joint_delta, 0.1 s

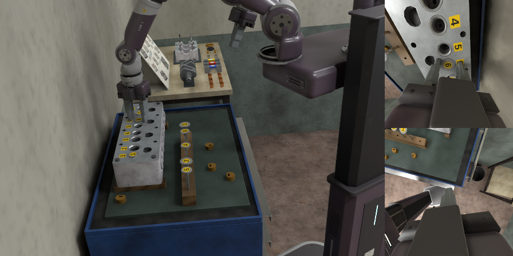R joints -43 21 19 102 39 26 -78, 344 160 272, 2 40 -92, 100 -4 0, 0. L joints 56 51 11 87 -1 31 76, 313 563 124, 0 1 -100, 76 65 0, 41. Torso joints 957. Base. Camera -853 950 736, 78 -39 -48, -48 -87 -8

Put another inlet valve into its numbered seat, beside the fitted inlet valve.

L500491500507500501500506
